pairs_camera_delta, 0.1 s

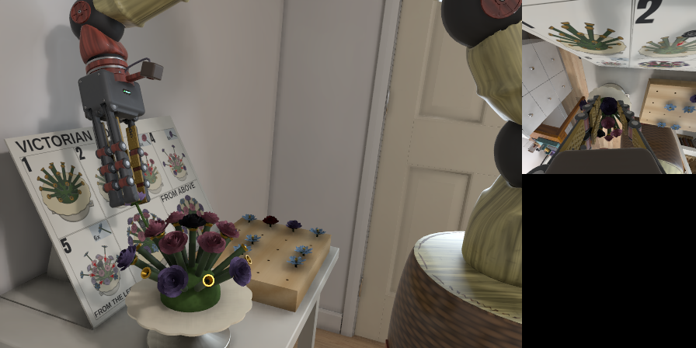R -196 25 633, 23 97 -12, 33 3 94, 33. Base. Camera 390, 7 -97 -25

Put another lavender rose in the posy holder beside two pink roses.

position x=+6 y=+9 z=-2 rotation rx=-0.1 ry=+0.2 rz=-0.7 grip=-2 | base forward=+0 left=+0 turn_left=+0.0
